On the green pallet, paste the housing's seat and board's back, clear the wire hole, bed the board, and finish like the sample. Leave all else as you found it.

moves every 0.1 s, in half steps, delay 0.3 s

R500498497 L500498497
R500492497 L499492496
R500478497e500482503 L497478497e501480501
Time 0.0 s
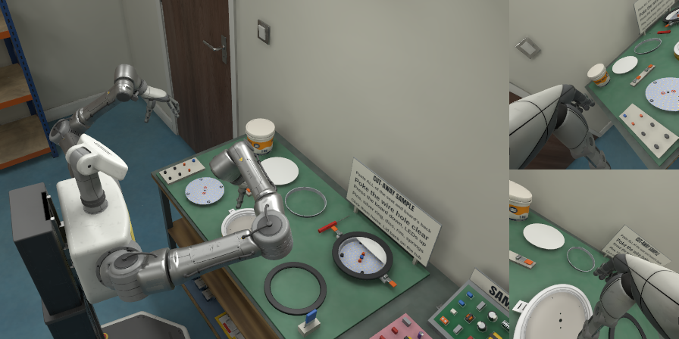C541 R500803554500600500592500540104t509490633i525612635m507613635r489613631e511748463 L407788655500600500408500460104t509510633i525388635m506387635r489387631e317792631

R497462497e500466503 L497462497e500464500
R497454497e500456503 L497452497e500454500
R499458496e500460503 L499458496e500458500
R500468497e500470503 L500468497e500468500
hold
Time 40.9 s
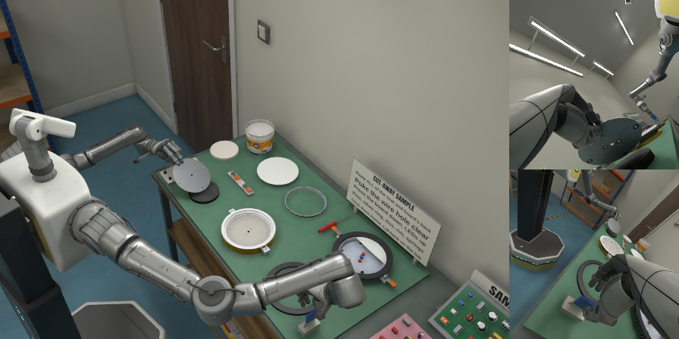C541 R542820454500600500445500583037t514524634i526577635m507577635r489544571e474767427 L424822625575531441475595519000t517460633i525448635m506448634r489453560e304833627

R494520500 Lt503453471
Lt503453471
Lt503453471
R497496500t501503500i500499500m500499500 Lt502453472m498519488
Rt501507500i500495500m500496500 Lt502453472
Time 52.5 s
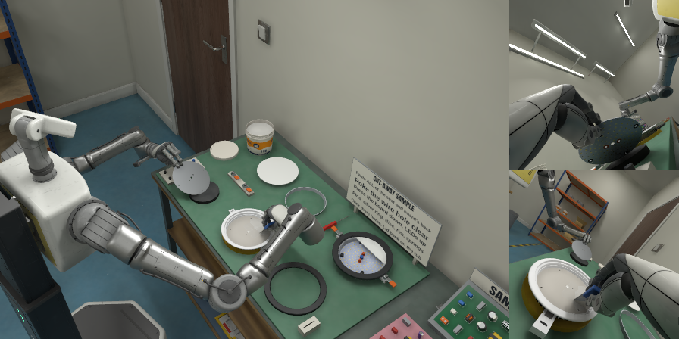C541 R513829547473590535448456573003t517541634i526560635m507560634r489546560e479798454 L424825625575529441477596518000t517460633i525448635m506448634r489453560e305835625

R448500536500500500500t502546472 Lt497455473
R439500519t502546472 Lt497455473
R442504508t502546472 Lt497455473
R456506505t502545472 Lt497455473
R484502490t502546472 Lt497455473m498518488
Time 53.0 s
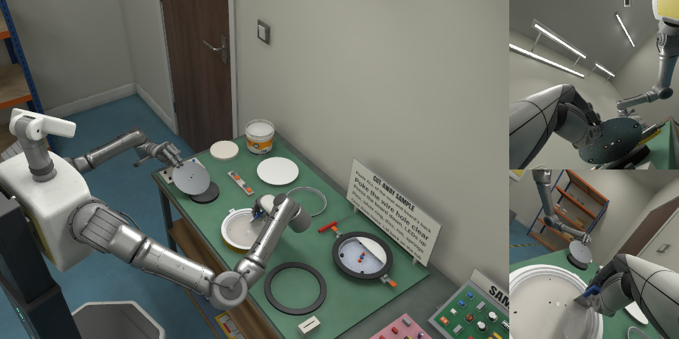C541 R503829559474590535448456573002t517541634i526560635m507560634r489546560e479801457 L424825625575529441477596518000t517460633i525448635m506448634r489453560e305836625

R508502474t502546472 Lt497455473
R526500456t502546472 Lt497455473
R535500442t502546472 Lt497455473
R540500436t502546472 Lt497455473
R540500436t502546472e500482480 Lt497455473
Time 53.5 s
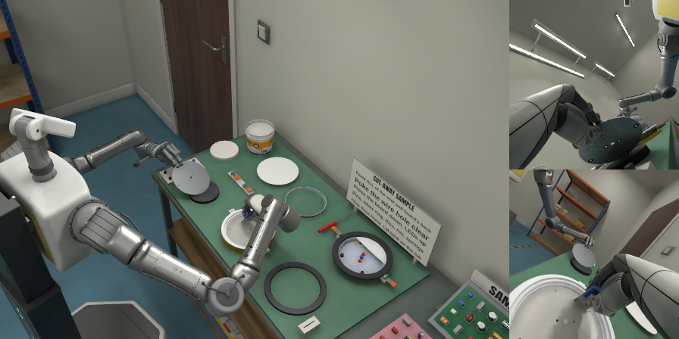C541 R496829558473590535448456573003t517541634i526560635m507560634r489546560e477802452 L423825626575529441477596518000t517460633i525448635m507448634r489453560e305836625

R540500436t502546472e501480482 Lt497455473
R540498439t502546472e501484487 Lt497455473
R533498449t502546472e501488493 Lt498455473
R521500464t502546472e503490497 Lt498455473
R501500493t502546472 Lt498455473
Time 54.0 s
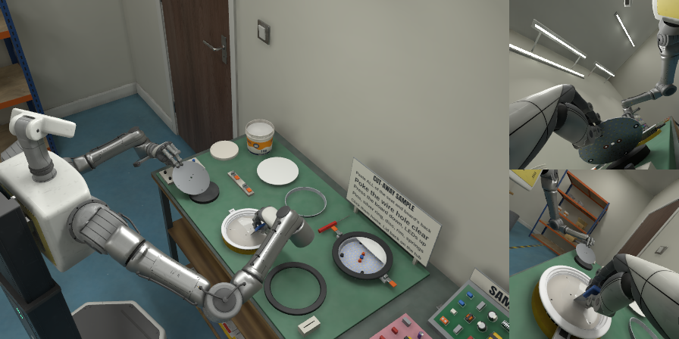C541 R506829543473589536448455573003t517541634i526560635m507560634r489546560e476798446 L423825625575529441477596518000t517460633i525448635m507448634r489453560e304836625

R485498519t502546472 Lt498455473
R469500543t502546472 Lt498455473
R458500557t502546472 Lt498455473
R454500564t502546472m498479488 Lt498455473
R454500564t502546472 Lt498455473
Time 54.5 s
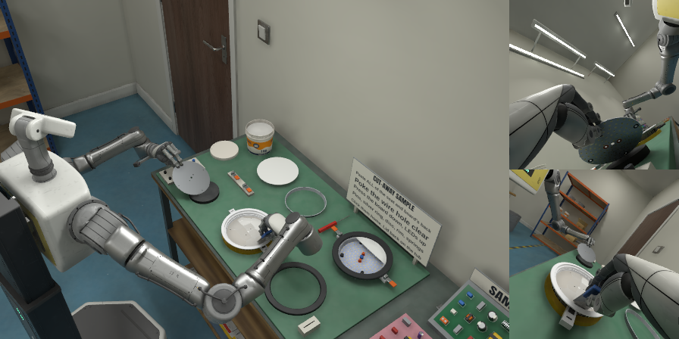C541 R510829537473590535448455573003t517541634i526560635m507560634r489546560e476797444 L424825625575529441477596518000t517460633i525448635m507448634r489453560e305835625

R454500564t502546472 Lt498455473
R455500563t502546472e505514530 Lt498455473
R462502553t502546472e506510528 Lt498455473
R471502538t502546472 Lt498455473
R483502520t502546472 Lt498455473i492523487
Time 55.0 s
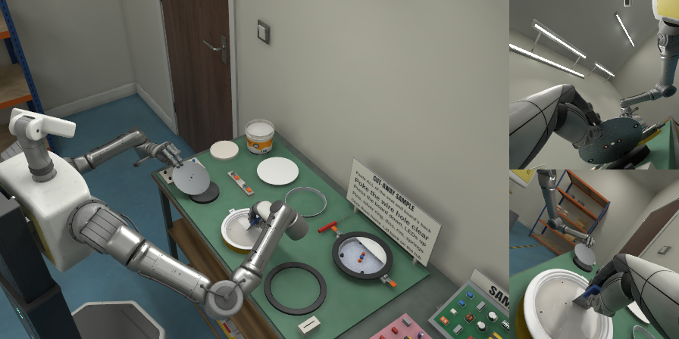C541 R499829552473590535448456573002t517541634i526560635m508560635r489546560e477801450 L424825625575529441477596518000t517460633i525448635m507448634r489453560e305835625

Rt502546472 Lt498455473
R496500501t502546472 Lt498455473
Rt502546472 Lt498455473i492521488
R499500499t502546472 Lt498455473
R506500489t502546472 Lt498455473
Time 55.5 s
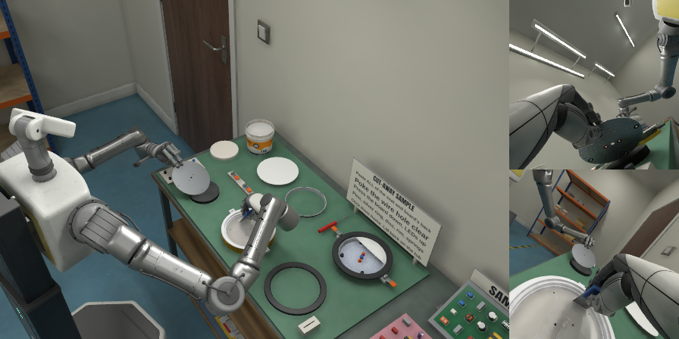C541 R494829561473590535448456573003t517541634i526560635m508560635r489546560e477802454 L424825625575529441477596518000t517460633i526448635m507448634r489453560e305836625

R514500474t502546472 Lt498455473
R526500456t502546472 Lt498455473
R536500443t502546472 Lt498455473
R540500436t502546472 Lt498455473
R540500436t502546472 Lt498455473
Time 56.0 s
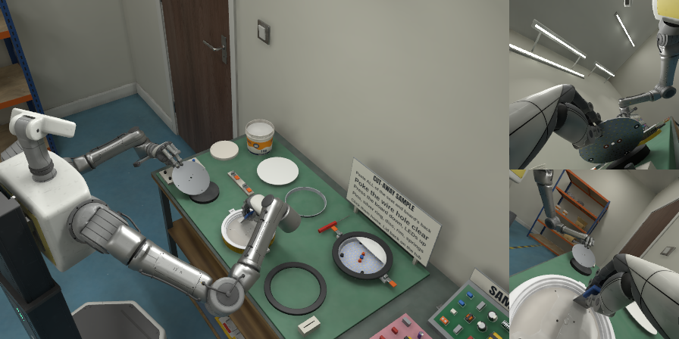C541 R495829558473590535448456573003t517541634i526560635m508560635r489546560e477802452 L423825626575529441477596518000t517460633i526448635m507448634r489453560e305836625

R540500436t502546472 Lt498455473
R539498440t502546472e503480486 Lt498455473
R532498450t502546472 Lt498455473
R521498464t502546472 Lt498455473
R500500494t502546472 Lt498455473
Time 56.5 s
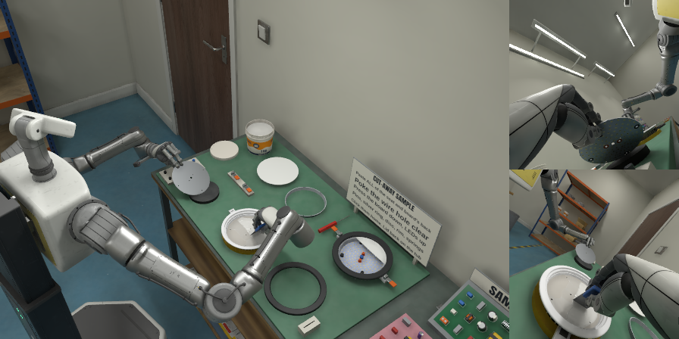C541 R506829543473589536448455573003t517541634i526560635m508560635r489546560e476799446 L423825625575529441477596518000t517460633i526448635m507448634r489453560e305836625

R483498520t502546472 Lt498455473
R472490537t502546472 Lt498455473
R468476544t502546472 Lt498455473
R469452546t502546472 Lt498455473
R472432546t502546472 Lt498455473
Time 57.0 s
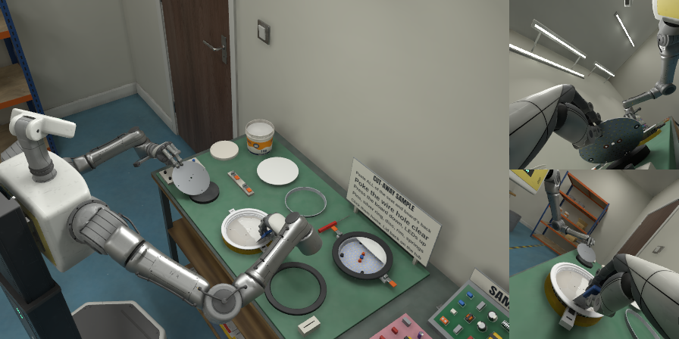C541 R510829537473590535448456573003t517541634i526560635m508560635r489546560e476797444 L424825625575529441477596518000t517460633i526448635m507448634r489453560e305836625

R478430557500506500500t502546472 Lt498455473
R484438577501512501500t502546472e520482537 Lt498455473
R491448601503518500500t502546472 Lt498455473
R496456619503522500500t502546472 Lt498455473
R497460629503524500500t502546472 Lt498455473
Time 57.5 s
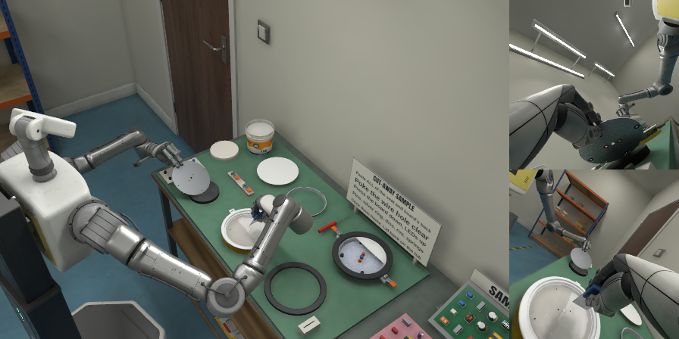C541 R503817550474590535449457574003t517541634i526560635m508560635r489546560e479794448 L424825625575529441477596518000t517460633i526448635m507448634r489453560e305836625

R498460630504526499500t502546472 Lt498455473
R500460632504526499500t502546472 Lt498455473
R498464630504526499500t502546472 Lt498455473
R498468633504526499500t502546472 Lt498455473
R497470634504526499500t502546472 Lt498455473i492522488
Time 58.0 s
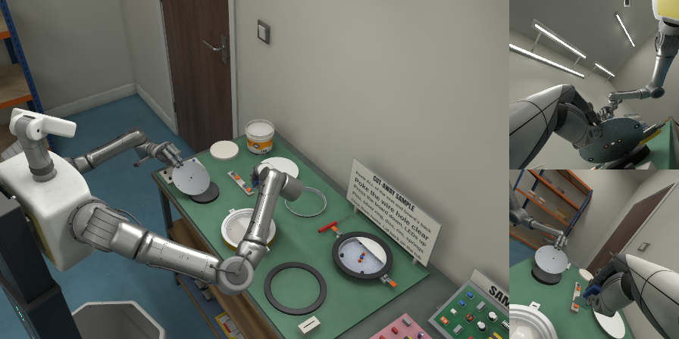C541 R503806581480590540464456582003t517541634i526560635m508560635r489546560e485792466 L424825625575529441477596518000t517460633i526448635m507448634r489453560e305835625

R497474634504526499500t502546472m497478487 Lt498455473
R497480634503528497500t502546472 Lt498455473
R498484633503528497500t502546472 Lt498455473i492523487
R500486634504526499500t502546472 Lt498455473
R499490636504526499500t502546472 Lt498455473
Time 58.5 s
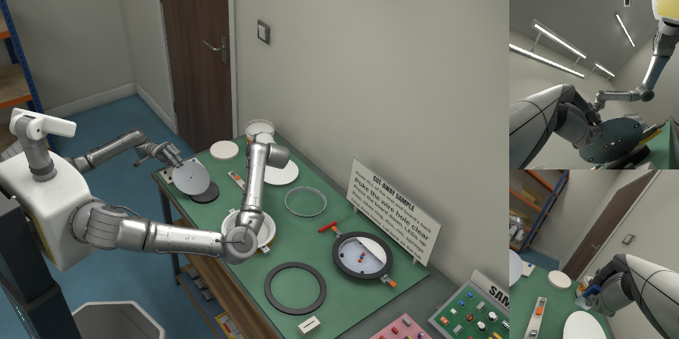C541 R503798616489589545483454587003t517541634i526560635m508560635r489546560e486789493 L424825625575529441477596518000t517460633i526448635m507448634r489453560e304836625

R497492634503528497500t502546472 Lt498455473
R497494626503526497500t502546472 Lt498455473
R498494610503522497500t502546472 Lt498455473
R499496578503518497500t502546472 Lt498455473
R499496547503512497500t502545472 Lt498455473
